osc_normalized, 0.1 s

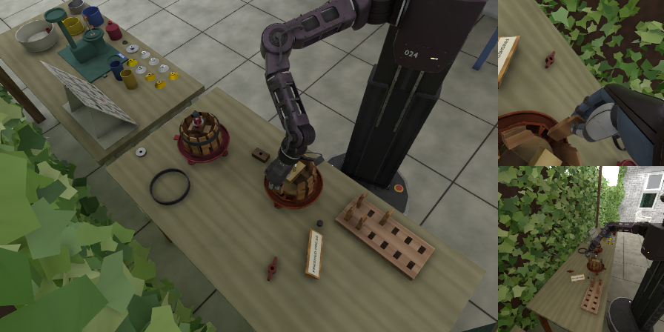R 527 -272 177, -20 -8 -98, 93 -33 -17, 4, tips 12 32 105, 20 48 106, 6 49 105, -9 36 47, -18 35 43. Base. Camera 1018 -85 1082, -47 -28 -83, -42 91 -7

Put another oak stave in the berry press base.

[-0.001, -0.001, -0.002, 0.000, 0.000, 0.000, 1.00, 0.000, 0.000, 0.000, 0.000, 0.000, 0.000, 0.000, 0.000, 0.000, 0.000, 0.000, 0.000, 0.000, 0.000, 0.000, 0.000, 0.000, 0.000]
